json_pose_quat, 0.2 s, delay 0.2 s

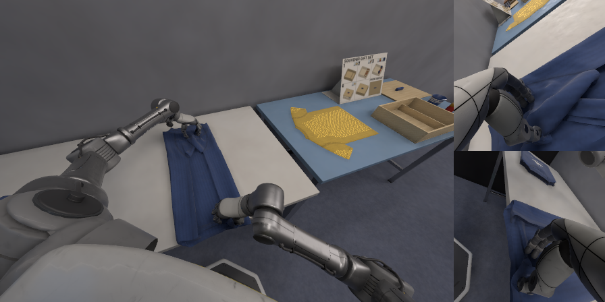R 311 100 28, 0 0 -100, -16 99 0, 44, tips 14 21 134, 25 81 135, 7 81 135, -11 82 131. L 676 468 31, 0 0 -100, -75 66 0, 45, tips 14 -20 134, 25 -81 135, 6 -81 135, -11 -81 131. Base. Head 22 48. Camera 128 32 642, 62 25 -74, 38 -93 0
{"right": {"position": [0.311, 0.100, 0.028], "rotation": [0.001, -0.078, 0.997, 0.001], "gripper": 0.044, "thumb": [0.014, 0.021, 0.134], "index": [0.025, 0.081, 0.135], "middle": [0.007, 0.081, 0.135], "ring": [-0.011, 0.082, 0.131]}, "left": {"position": [0.676, 0.468, 0.031], "rotation": [0.001, 0.413, -0.911, -0.002], "gripper": 0.045, "thumb": [0.014, -0.020, 0.134], "index": [0.025, -0.081, 0.135], "middle": [0.006, -0.081, 0.135], "ring": [-0.011, -0.081, 0.131]}, "base": [0.000, 0.000, 0.000], "head": [0.385, 0.837]}

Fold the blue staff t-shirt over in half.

{"right": {"position": [0.307, 0.101, 0.046], "thumb": [0.013, 0.021, 0.134], "index": [0.024, 0.082, 0.135], "ring": [-0.011, 0.082, 0.132]}, "left": {"position": [0.675, 0.472, 0.049], "thumb": [0.013, -0.020, 0.134], "index": [0.025, -0.082, 0.135]}}
